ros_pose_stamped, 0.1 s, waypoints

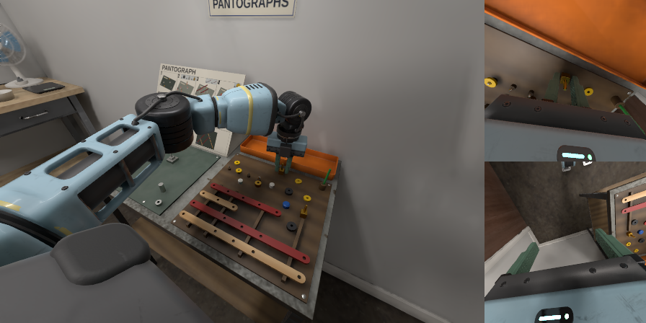R 384 -198 228, 0 0 -100, 0 100 0, 110. L 654 190 23, -1 -1 -100, 30 -95 1, 22. Base. Head 34 39. Camera 210 48 414, 64 44 -63, 56 -83 0
right_pose: {position: {x: 0.3841, y: -0.1978, z: 0.2281}, orientation: {x: 0.000, y: 1.000, z: 0.000, w: 0.000}}
right_gripper: {position: 0.1100}
left_pose: {position: {x: 0.6535, y: 0.1905, z: 0.0232}, orientation: {x: 0.989, y: 0.151, z: -0.004, w: 0.004}}
left_gripper: {position: 0.0216}
base: {forward: 0.0000, left: 0.0000, turn_left: 0.000}
head: {pan: 0.600, tilt: 0.681}

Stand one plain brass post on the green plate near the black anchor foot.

right_pose: {position: {x: 0.3840, y: -0.1977, z: 0.2281}, orientation: {x: 0.000, y: 1.000, z: 0.000, w: 0.000}}
left_pose: {position: {x: 0.6534, y: 0.1907, z: 0.0232}, orientation: {x: 0.989, y: 0.146, z: -0.006, w: 0.001}}
left_gripper: {position: 0.0000}
base: {forward: 0.0000, left: 0.0002, turn_left: -0.001}
head: {pan: 0.594, tilt: 0.682}
